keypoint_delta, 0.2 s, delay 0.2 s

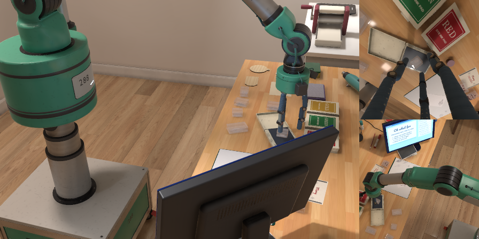R 327 759 1167, 0 100 0, 95 0 -30, 62. Camera 826, -2 53 85, 100 4 0

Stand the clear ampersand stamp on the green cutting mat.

R500509500504499499494499502
